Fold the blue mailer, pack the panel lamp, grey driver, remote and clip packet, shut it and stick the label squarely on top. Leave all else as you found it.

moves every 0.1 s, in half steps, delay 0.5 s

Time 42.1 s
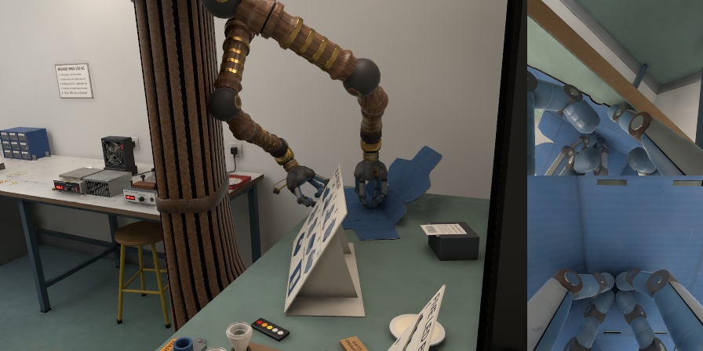C516 R597651668501600500429500570011t500484678i515499678m499515678r485499678e570524585 L548653673553579469431561539016t500501679i534500632m500465632r466500632e467542619

R488524498 L512488502
Rm500493496 L512486502t500494497
Rt500505498i492500495m500491495r509500495 L512484502
Rt500506497i490500494m500489494r511500494 L512482502
Ri489500494 L514480502t500489494e507496495
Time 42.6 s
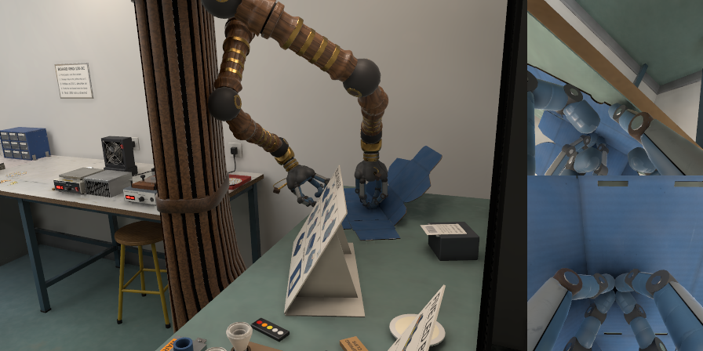C516 R598652667501600500429501571006t500487677i512500677m500513677r488500677e570524585 L548652673552579469431561539018t500503680i534500632m500465632r466500632e467542619

L516480502t500487493
Ri490500494 L518482502t500486492
L520482499t500486492
Rr510501494 L524478497t500485491
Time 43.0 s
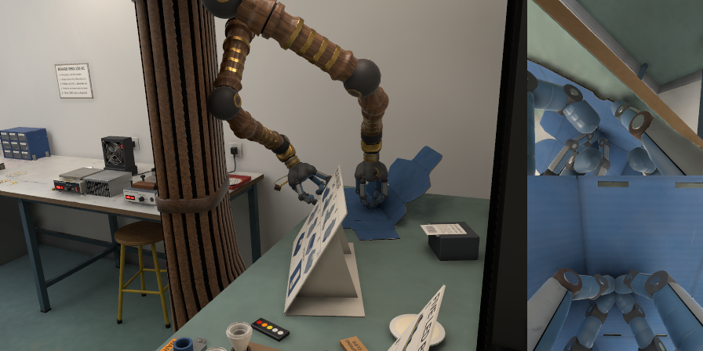C516 R598652667501600500429500571003t500488675i510500675m500511676r489500676e570525585 L549649673552580469431561539022t500507683i534500632m500465632r466500632e467541618

Ri491501495m500491495 L522480497499502494500t500485491
L501492496497506490500t500485491e493506509
Rt500505498 L477508497494512489500t500489493e486514516
L462520503495514491500t500504503e494518519
